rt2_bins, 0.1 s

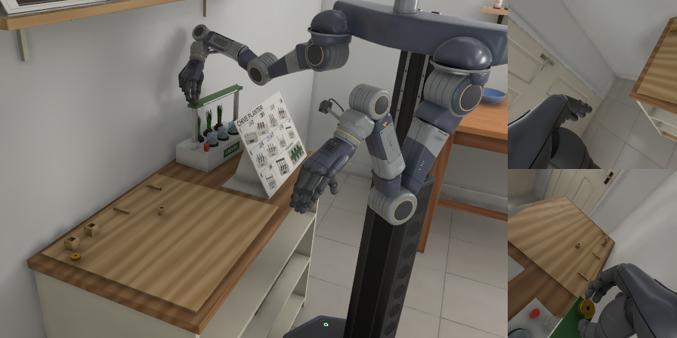R 256 -694 281, 1 0 -100, 81 59 1, 32, tips 15 24 124, 24 70 125, 7 70 125, -10 40 66, -21 39 59. L 428 146 325, 0 0 -100, -100 0 0, 96, tips 15 12 123, 21 -106 124, 4 -106 125, -13 -107 122, -28 -104 102. Base. Camera 1089 778 835, -54 -71 -45, -81 59 5

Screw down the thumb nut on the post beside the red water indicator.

0 129 128 127 128 128 127 194 128 130 128 128 127 128 128 126 128 128 128 128 128 128 128 128 128 128 128 128 128 0 128 128 128 128 128 128 128 128 128 128 128 128 128 128 128 128 128 128
